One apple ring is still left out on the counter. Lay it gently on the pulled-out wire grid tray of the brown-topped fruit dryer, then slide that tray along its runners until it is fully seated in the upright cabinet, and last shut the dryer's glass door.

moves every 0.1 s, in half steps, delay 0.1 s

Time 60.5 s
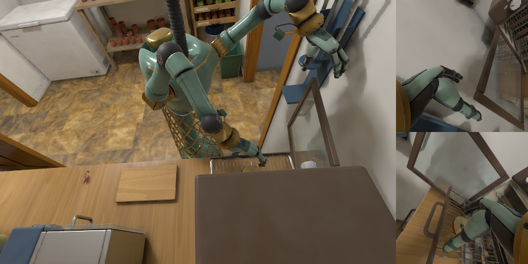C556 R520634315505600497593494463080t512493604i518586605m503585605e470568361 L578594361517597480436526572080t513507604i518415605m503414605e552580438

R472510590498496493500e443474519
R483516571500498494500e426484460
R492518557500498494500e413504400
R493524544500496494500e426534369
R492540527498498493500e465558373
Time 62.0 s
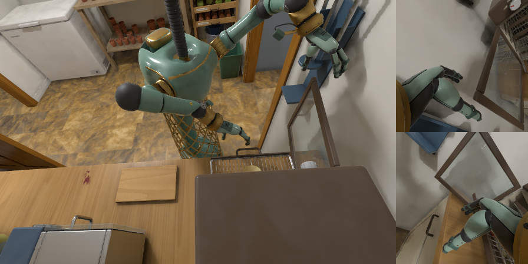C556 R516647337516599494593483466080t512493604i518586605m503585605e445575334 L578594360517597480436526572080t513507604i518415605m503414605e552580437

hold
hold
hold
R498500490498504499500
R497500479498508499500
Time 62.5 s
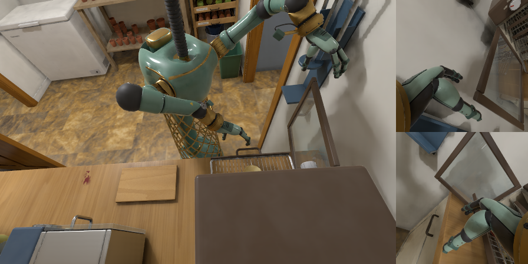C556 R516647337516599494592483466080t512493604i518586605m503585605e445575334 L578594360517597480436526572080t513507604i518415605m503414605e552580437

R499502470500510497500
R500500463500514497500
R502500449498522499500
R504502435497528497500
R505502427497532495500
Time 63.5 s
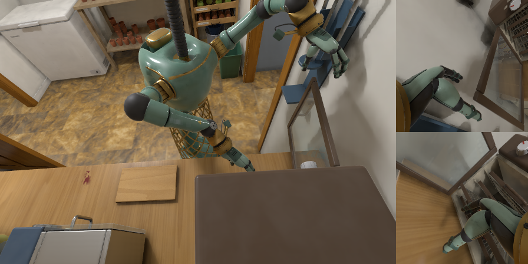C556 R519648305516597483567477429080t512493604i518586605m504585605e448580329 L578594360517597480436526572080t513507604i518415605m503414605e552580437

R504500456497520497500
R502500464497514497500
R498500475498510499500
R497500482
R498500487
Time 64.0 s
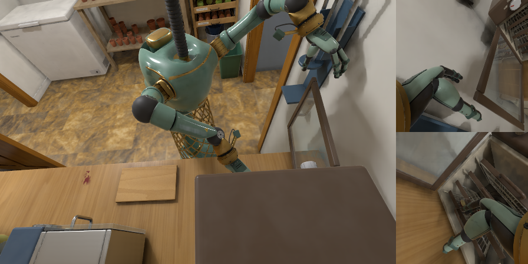C556 R520648295514597479556475421080t512493604i518586605m503586605e453582329 L578594360517597480436526572080t513507604i518415605m503414605e552580438

R498500490
R498500493
R498500496
R497500497
R497500497m500501501
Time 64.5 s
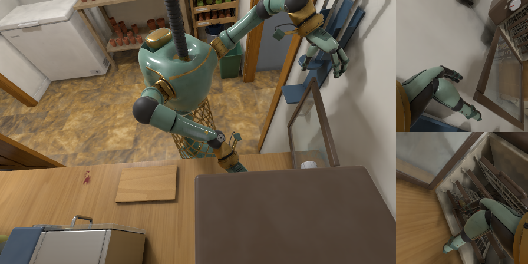C556 R520648292515597479556474421080t512493604i518586605m503586605e453582328 L578594360517597480436526572080t513507604i518415605m503414605e552580438

R498500496
R498500496m501500500
R497500497
R497500497
R497500497
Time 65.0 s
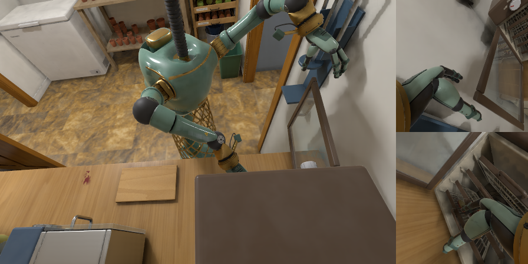C556 R520648291515597479556474421080t512493604i518586605m504585606e453583328 L578594360517597480436526572080t513507604i518415605m503414605e552580438

R498502496
R498502496m499502500
R497502495m499503499
R498502493m499504499
R497502492m498505499
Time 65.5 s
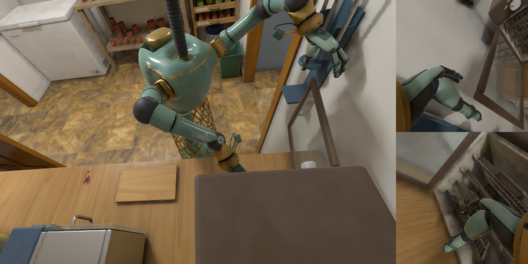C556 R520648290515597479556474421079t512493604i518586605m505582606e453583328 L578594361517597480436526572080t513507604i518415605m503414605e552580437

Rm498507499
Rm498508499
Rm498509499
Rm497510499
R495504496 L497502497
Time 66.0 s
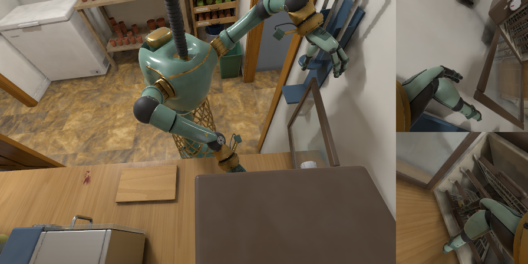C556 R520648290515597478556474421078t512493604i518586605m505582606e453583328 L578594361517597480436526572080t513507604i518415605m503414605e552580437

R492500506m497510498e505492507 L496516499
R487494521m496510498 L494534498
R478486547504502501500m497507498 L490548499
R468478570506502502500m499500500 L482550505
R451474577506502505500m502495501 L470534513500502500500
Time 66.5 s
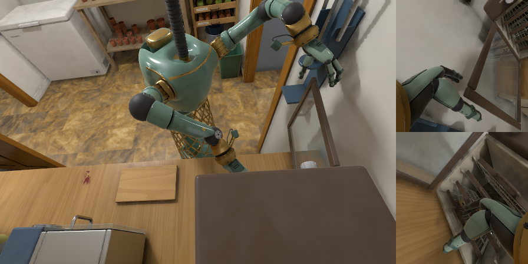C556 R517646296514597480555476420081t512493604i518586605m501593604e451580330 L577602359517597481436526572080t513507604i518415605m503414605e553582439

R437476569508502507500m502494501 L457514516500506500500
R419486541508506507500m502495501 L444504515500510500500
R407494509510508506500 L434502511500514500500
R404500491510508506500 L424502505502518501500
R408502486510508506500e411528499 L418500503502520501500
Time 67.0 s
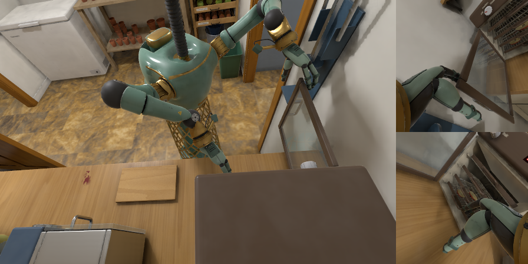C556 R498642308509599486553483417080t512493604i518586605m503586605e435573336 L564606363516596478443527577080t513507604i518414605m503414605e553583444

R423500488508508507500e401582467 L426500499500518500500
R438500491506506505500e410624451 L439500497500516500500
R446502492505506504500e434630463 L444500497502516501500
R446502492505506504500e452622482 L444500494502516501500
R431498490506506505500 L430500486499520502500
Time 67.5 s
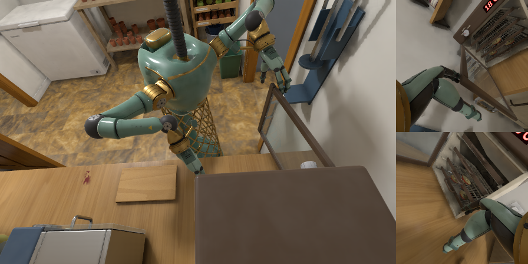C556 R479642304505600492548490413080t512493604i518586605m503586605e411597329 L545606362512597477456526586080t513507604i518414605m503414605e551580444

R413498490508508507500 L412500476499526502500
R406502489508510507500e482610524 L405500462496528499500
R411502489508508507500e482566530 L409502452493528499500
R431502490506506505500e483530525 L414504443490528499500
R457500494503504505500e486510517 L423506436489530498500
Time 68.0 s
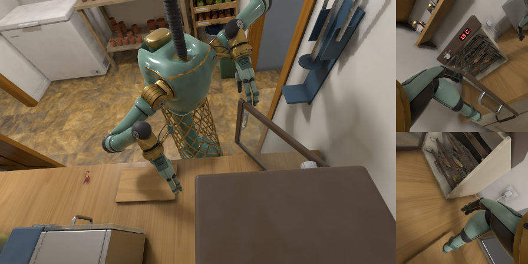C556 R457642301502600499543498410080t512493604i518586605m503586605e403629333 L521606351507596472478529593080t513507604i518414605m503414605e546575434

R479500500 L434506426487530499500
R495500503500502503500 L442504420487528499500
L451502420486526501500
L458502421487524502500
L468500424489522501500
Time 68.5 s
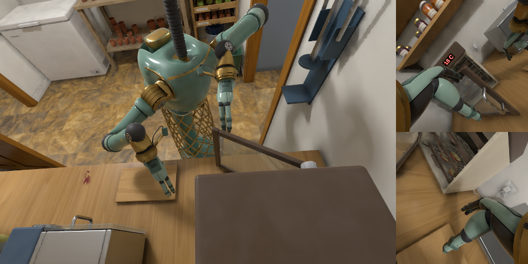C556 R454642300500600500541500409080t512493604i518586605m503586605e401631335 L504607330499592462502538592080t513507604i518415605m503414605e540576415

L478500431489520501500
L485498439489516501500
L491498444492514501500
L494498452492512501500
L496500459493508502500
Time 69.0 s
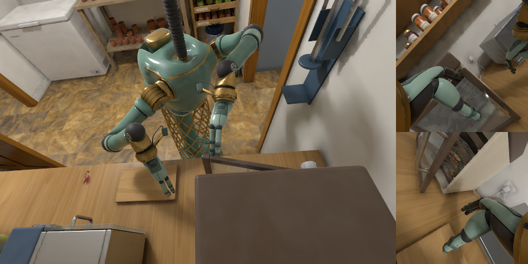C556 R453642300500600500541500409080t512493604i518586605m503586605e401631335 L498607311491590456517545588080t513507604i518415605m503414605e534584401

L498498466494506500500
L499498470494506500500
L498500475
L499500480497502500500
L498500485497502500500
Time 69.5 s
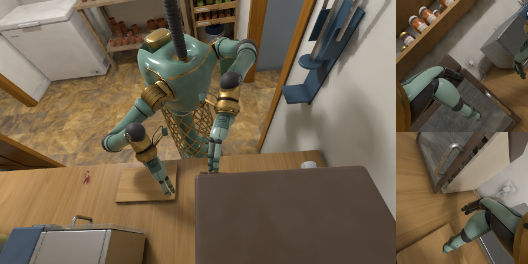C556 R453642300500600500541500409080t512493604i518586605m503586605e401631335 L497607302488588454521548585080t513507604i518415605m503414605e529591393

L498500487494500500500
L496498489494500500500e476526479
L499500492e474532478
L503504497e481524486
hold
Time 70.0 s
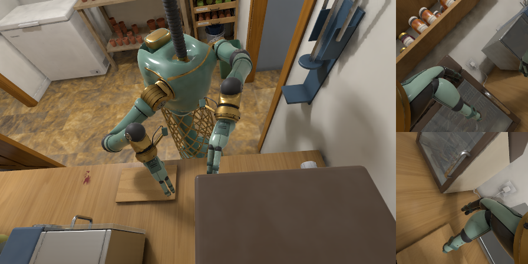C556 R453642300500600500541500409080t512493604i518586605m503586605e401631335 L496606297487587452522550584080t513507604i518415605m503414605e523597388

hold
hold
hold
hold
R502496504
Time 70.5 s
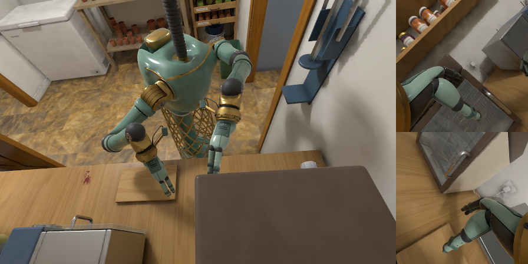C556 R453642300500600500541500409080t512493604i518586605m503586605e401631335 L497606296487586451522550584080t513507604i518415605m503414605e523597388

R502496507 L499500510
hold
L501500508
hold
hold
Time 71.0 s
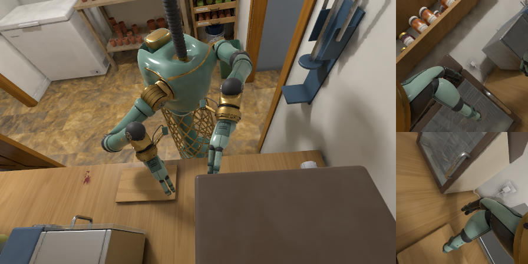C556 R454642301500600500541500409080t512493604i518586605m503586605e401630335 L497606297487586451522550584080t513507604i518415605m503414605e523597388

L500498516
L502496528
L506494545
L508492563
L509488572
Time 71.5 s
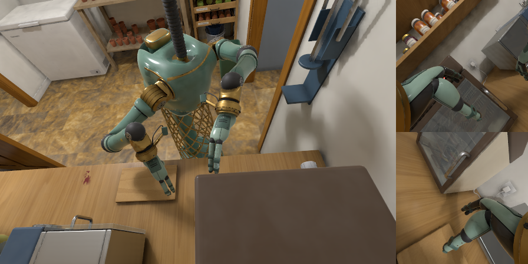C556 R454642301500600500541500409080t512493604i518586605m503586605e401630335 L497605302488586451522550584080t513507604i518415605m503414605e529596391

L508488570
L504492556
R499500502 L503496540
L500498521
L499498510
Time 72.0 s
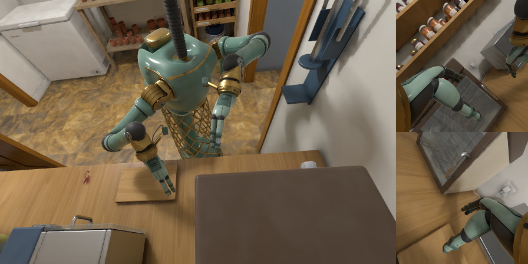C556 R454642301500600500541500409080t512493604i518586605m503586605e401630335 L499603316488586451522551583080t513507604i518415605m503414605e541591401

hold
hold
hold
hold
hold
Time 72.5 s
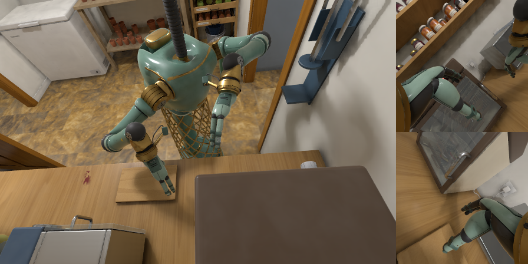C556 R454642301500600500541500409080t512493604i518586605m503586605e401630335 L499603317487586451522550584080t513507604i518415605m503414605e542591401

hold
hold
hold
hold
hold
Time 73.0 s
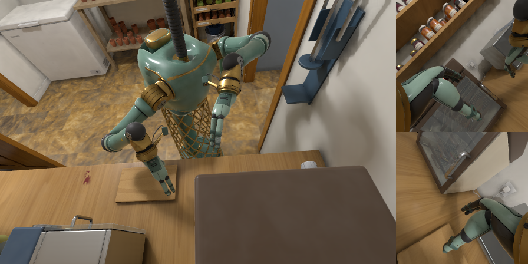C556 R454642301500600500541500409080t512493604i518586605m503586605e401630335 L499603317487586451522550584080t513507604i518415605m503414605e542591401

hold
hold
hold
hold
hold
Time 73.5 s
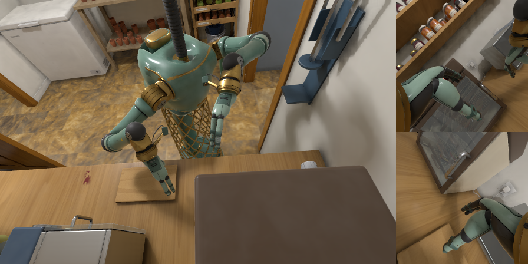C556 R454642301500600500541500409080t512493604i518586605m503586605e401630335 L499603317487586451522550584080t513507604i518415605m503414605e542591401

done
